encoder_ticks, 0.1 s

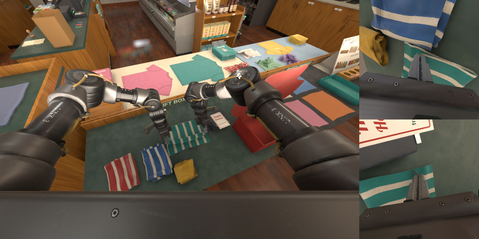R joints 84 -3 -130 60 -75 23 41, 504 -160 848, -31 -28 -91, -87 -31 39, 2. L joints 82 12 -118 88 -54 16 97, 428 73 849, -34 -20 -92, 87 31 -39, 3. Torso joints 817. Base. Head 0 54. Camera 123 0 1502, 58 0 -81, 0 -100 0
3000,2015,568,2733,1194,2309,2515,2,2982,2189,705,3049,1436,2226,3149,3,817,0,0,2048,2047,2667

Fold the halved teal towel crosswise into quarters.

2995,2030,578,2756,1211,2277,2534,4,2974,2185,702,3056,1441,2196,3155,4,817,0,0,2048,2047,2667
